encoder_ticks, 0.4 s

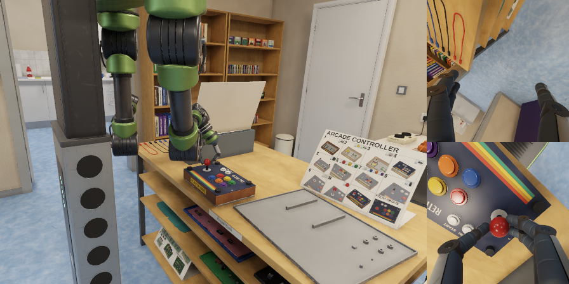R joints -54 24 81 -42 -108 -91, 438 152 904, 0 0 -100, -68 73 0, 28, tips 0 -22 144, 12 22 146, -12 24 147. L joints 69 -9 126 -30 -114 -46, 165 595 941, 16 53 -83, -85 -36 -39, 126, tips 0 75 145, 12 -74 147, -12 -74 147. Torso joints 665. Base. Camera -236 -837 1366, 55 78 -29, 82 -57 4
1436,2317,2968,1575,816,1010,28,0,-22,144,12,22,146,-12,24,147,2831,1947,3485,1708,756,1526,126,0,75,145,12,-74,147,-12,-74,147,665,0,0,2048

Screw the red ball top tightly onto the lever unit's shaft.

1436,2319,2966,1575,814,1014,34,0,-25,144,12,26,146,-12,27,147,2832,1947,3486,1708,756,1526,126,0,75,145,12,-74,147,-12,-74,147,665,0,0,2048
